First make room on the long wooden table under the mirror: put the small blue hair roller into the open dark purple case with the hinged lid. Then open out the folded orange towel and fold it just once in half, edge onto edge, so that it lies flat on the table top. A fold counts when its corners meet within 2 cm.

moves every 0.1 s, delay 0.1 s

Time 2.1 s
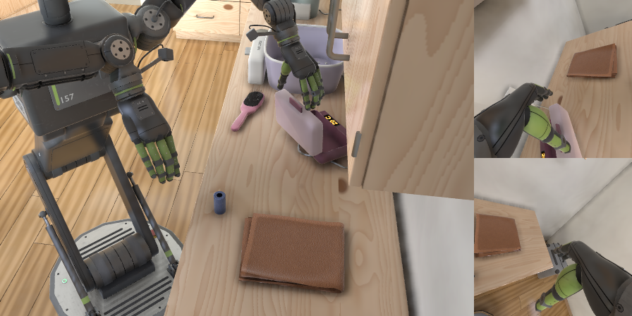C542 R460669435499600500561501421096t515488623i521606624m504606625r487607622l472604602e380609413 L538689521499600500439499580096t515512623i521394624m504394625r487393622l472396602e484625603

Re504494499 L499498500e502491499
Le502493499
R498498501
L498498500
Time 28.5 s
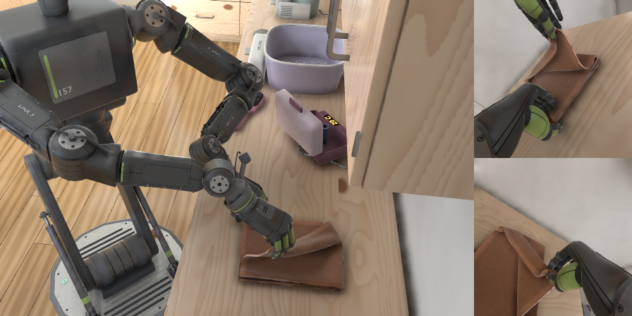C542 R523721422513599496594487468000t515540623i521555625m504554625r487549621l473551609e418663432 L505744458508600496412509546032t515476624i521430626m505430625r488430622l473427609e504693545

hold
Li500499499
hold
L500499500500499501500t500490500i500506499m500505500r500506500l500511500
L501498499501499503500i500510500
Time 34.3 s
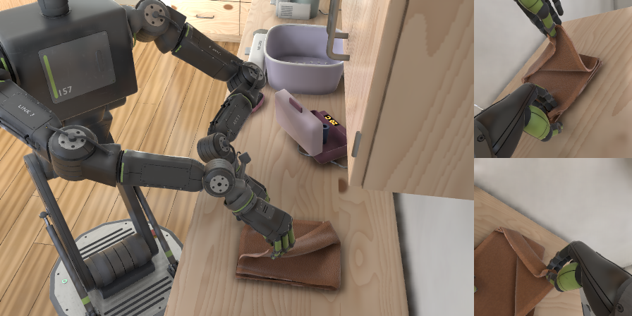C542 R523721422513599496594487468000t515540623i521555625m504554625r487549621l473551609e418663432 L506744458499600500411499546035t515477624i521427625m504429625r487431622l472429609e505692544

Li501500500
L498499501500500499500i500503500m500501500
Li500504500m500502500
L499499500
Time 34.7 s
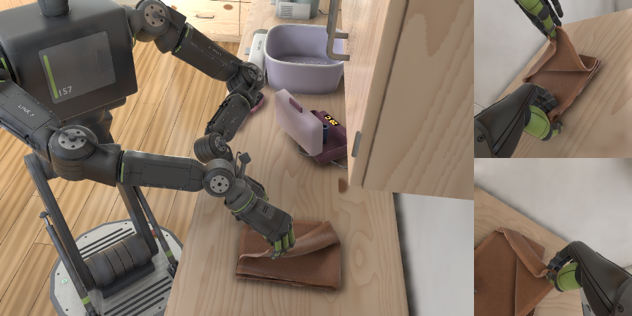C542 R523721422513599496594487468000t515540623i521555625m504554625r487549621l473551609e418663432 L505744459501600499411502546034t515476624i521427625m504428625r487430621l473428609e505692544

hold
hold
hold
L499498500
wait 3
L499496498
L499493496
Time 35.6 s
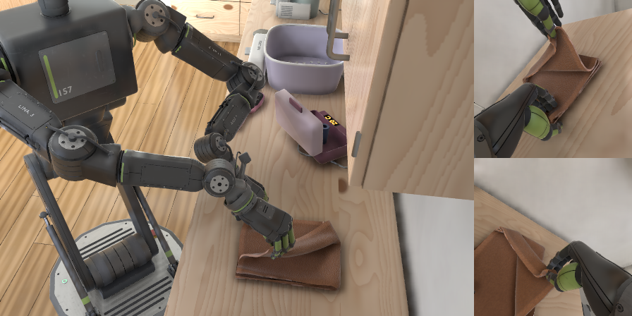C542 R523721422513599496594487468000t515540623i521555625m504554625r487549621l473551609e418663432 L505744459501600499411502546032t515476624i521430625m504430625r487430621l473428609e505692544

L498494489499500498500
L497497484498500496500
L497502486
L498504492500500498500
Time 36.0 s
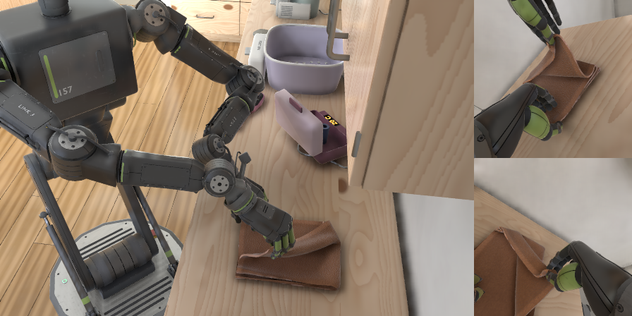C542 R523721422513599496594487468000t515540623i521555625m504554625r487549621l473551609e418663432 L505742454504600498411504546032t515476624i521430625m504430625r487430621l473428609e504693540

L499504498500500499500
L499502500i500499500r500504500l500504500
Lt500495499i500502500m500501500r500505500l500505500
Lt501491498i500504499m500502499
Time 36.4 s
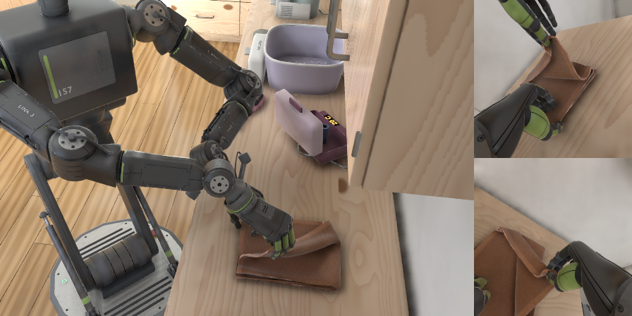C542 R523721422513599496594487468000t515540623i521555625m504554625r487549621l473551609e418663432 L505744452505600498412506546032t515476624i521430625m504430625r487430621l473428609e503694539

Lt501489498i500505499m500503499
Lt501493499r500501500l500501500
Lt500499500i500501500r500502500l500502500
Lt499502501m500501501
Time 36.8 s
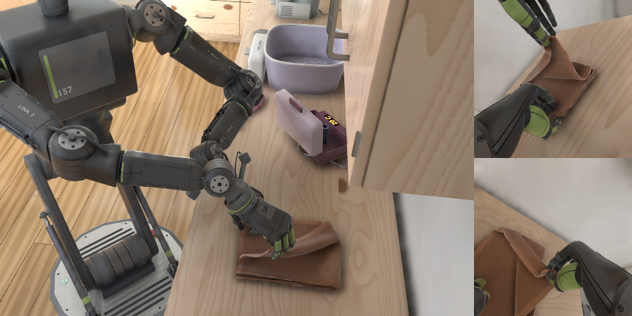C542 R523721422513599496594487468000t515540623i521555625m504554625r487549621l473551609e418663432 L505744452505600497412506546019t516466622i521434624m504432624r488434621l473432609e503694539

Lt499503501r500502500l500502500
L499498500500500501500t500498500i500502500m500502500
L500498499501500502500t500494499i500504500m500503500r500502500l500502500
L502499498502500503500m500503499
L502499498502500504500t500495499i500504500m500503500r500502500l500502500
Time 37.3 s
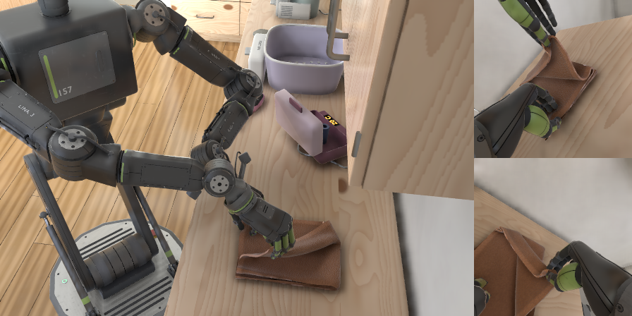C542 R523721422513599496594487468000t515540623i521555625m504554625r487549621l473551609e418663432 L505744452504600498411504546017t516466623i521435624m504434625r488437621l472435609e503694538

L501498499502500504500t500496499i500504499m500503499r500502500l500502500
L501498499502500503500m500503500r500502500l500502500
L502499499502500503500t500497499r500502500l500502500
L502499499501500503500t500497499i500502500m500502500r500502500l500502500
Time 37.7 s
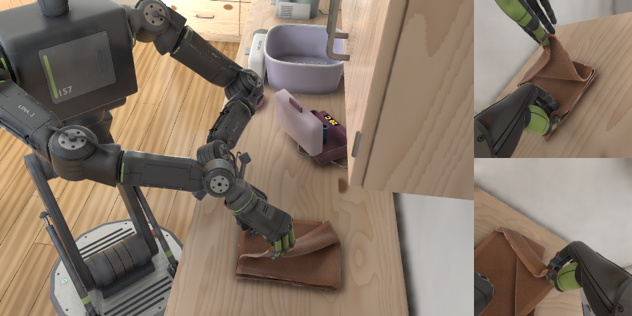C542 R523721422513599496594487468000t515540623i521555625m504554625r487549621l473551609e418663432 L506744451498600501411498546009t516462622i521439624m504437624r488439621l472438609e504693537

L501499499501500502500i500502500
Lm500501500
Lt500497500i500502500m500502500r500501500l500501500
L499498500500500500500i500502500
